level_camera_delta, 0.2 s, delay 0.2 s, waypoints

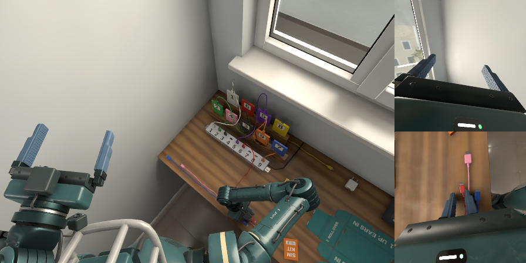R 66 1125 88, 48 82 -31, -53 -1 -85, 20. L -273 339 166, 6 11 99, -97 -21 9, 110. Base. Camera 1142, -14 90 42, 99 15 0

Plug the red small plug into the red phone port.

R498502498500500500501 L500500501500500500500 B500500500
